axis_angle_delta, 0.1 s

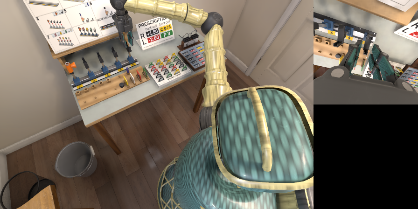R 617 -596 164, 0 1 -100, -71 -70 -1, 30. Base. Camera 232 148 817, 14 -49 -86, -97 -26 -1

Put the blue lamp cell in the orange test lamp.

position: -0.9 4.1 1.3; rotation: -0.94 0.32 0.13 0.1
base: 0.0 0.0 0.0
